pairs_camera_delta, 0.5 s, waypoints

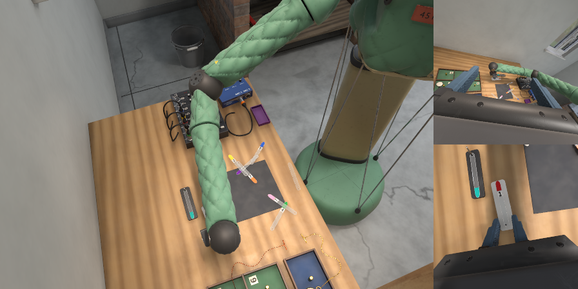R 0 279 1047, -10 14 98, 93 -34 14, 26. L 414 88 461, -90 6 43, 7 -96 28, 110. Camera 1896, -8 -55 -83

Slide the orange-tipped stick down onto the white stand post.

R: position x=+58 y=-98 z=+29 rotation rx=-1.3 ry=-2.8 rz=-5.3 | L: position x=+0 y=-1 z=+1
